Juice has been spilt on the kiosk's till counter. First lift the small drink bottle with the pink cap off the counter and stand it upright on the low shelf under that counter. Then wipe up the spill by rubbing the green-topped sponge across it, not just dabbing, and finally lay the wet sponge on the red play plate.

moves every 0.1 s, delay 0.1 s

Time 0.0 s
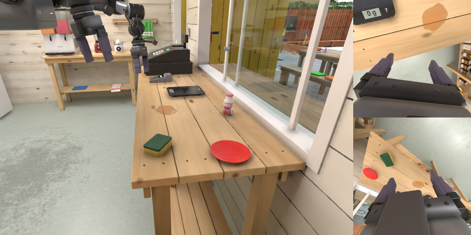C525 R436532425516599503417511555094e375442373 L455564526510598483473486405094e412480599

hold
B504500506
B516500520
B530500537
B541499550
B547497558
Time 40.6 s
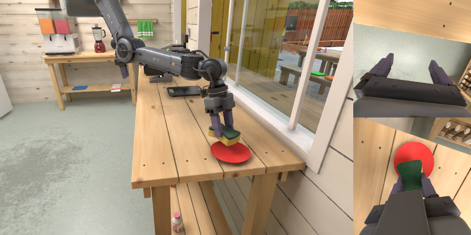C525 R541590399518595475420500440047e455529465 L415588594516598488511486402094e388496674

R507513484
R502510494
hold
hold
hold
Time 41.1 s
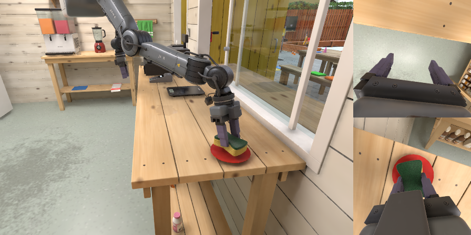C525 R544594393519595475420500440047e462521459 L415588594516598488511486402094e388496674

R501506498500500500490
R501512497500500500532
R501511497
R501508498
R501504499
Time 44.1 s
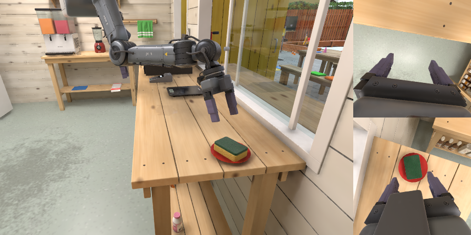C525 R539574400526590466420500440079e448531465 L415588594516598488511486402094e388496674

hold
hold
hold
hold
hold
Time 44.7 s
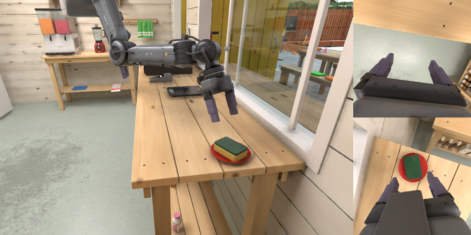C525 R539574400526590466420500440079e448531465 L415588594516598488511486402094e388496674

done
